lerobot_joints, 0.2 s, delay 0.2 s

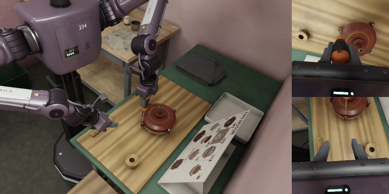R joints 112 55 -124 121 -31 20 71, 419 -56 211, 0 67 -74, 100 0 -1, 52. L joints 133 23 -134 112 -54 28 -171, 449 116 229, 0 0 -100, -27 96 0, 33. Torso joints 813. Base. Camera 865 -371 924, -45 53 -72, 70 71 8
{"right_j1.pos": 111.8, "right_j2.pos": 54.9, "right_j3.pos": -124.2, "right_j4.pos": 120.7, "right_j5.pos": -31.0, "right_j6.pos": 20.1, "right_j7.pos": 70.7, "right_grip.pos": 48, "left_j1.pos": 132.9, "left_j2.pos": 22.7, "left_j3.pos": -133.5, "left_j4.pos": 112.0, "left_j5.pos": -53.7, "left_j6.pos": 27.5, "left_j7.pos": -171.5, "left_grip.pos": 30, "t1.pos": 813.4, "forward.pos": 0.0, "left.pos": 0.0, "turn_left.pos": 0.0}

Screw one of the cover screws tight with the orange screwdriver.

{"right_j1.pos": 111.8, "right_j2.pos": 55.0, "right_j3.pos": -124.2, "right_j4.pos": 120.8, "right_j5.pos": -31.0, "right_j6.pos": 20.0, "right_j7.pos": 70.7, "right_grip.pos": 48, "left_j1.pos": 130.7, "left_j2.pos": 25.1, "left_j3.pos": -129.2, "left_j4.pos": 111.5, "left_j5.pos": -58.8, "left_j6.pos": 26.8, "left_j7.pos": -145.9, "left_grip.pos": 21, "t1.pos": 813.4, "forward.pos": 0.0, "left.pos": -0.1, "turn_left.pos": 0.0}
